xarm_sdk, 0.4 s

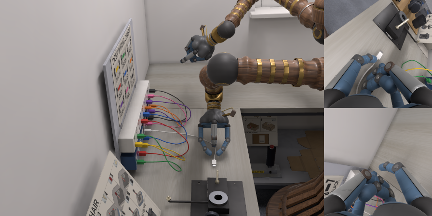R 732 -322 243, 73 -26 -63, -59 22 -78, 0, tips 0 27 137, 17 0 179, 0 -26 93, -17 0 178. L 559 171 35, -5 73 -69, -4 68 73, 0, tips 0 -27 137, 18 0 179, 0 26 93, -17 0 179. Base. Camera 508 1443 962, 17 -85 -49, -98 -17 -6
right.set_servo_cartesian([731.9, -322.3, 243.2, -129.2, 0.4, -110.1])
right.set_gripper_position(0)
right.move_thumb(0.0, 27.1, 136.6)
right.move_index(17.3, -0.4, 178.7)
right.move_middle(0.0, -26.1, 92.7)
right.move_ring(-17.2, -0.2, 178.3)
left.set_servo_cartesian([558.5, 171.4, 35.1, 133.3, -0.3, -176.6])
left.set_gripper_position(0)
left.move_thumb(0.0, -26.8, 136.5)
left.move_index(17.5, 0.2, 179.0)
left.move_middle(0.0, 25.8, 93.4)
left.move_ring(-17.2, -0.2, 179.1)
base.move(0.0, 0.0, 0.0)

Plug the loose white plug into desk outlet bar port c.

right.set_servo_cartesian([731.9, -322.1, 243.3, -129.2, 0.3, -110.1])
right.move_thumb(0.0, 34.6, 120.7)
right.move_index(17.7, -0.2, 178.7)
right.move_middle(0.0, -24.6, 108.8)
right.move_ring(-17.3, -0.2, 177.6)
left.set_servo_cartesian([557.5, 182.4, 14.3, 133.6, -0.2, -177.1])
left.move_thumb(0.0, -33.9, 121.7)
left.move_index(16.9, 0.2, 178.9)
left.move_middle(0.0, 24.5, 108.6)
left.move_ring(-17.1, -0.2, 179.1)
base.move(0.1, 0.1, 0.0)
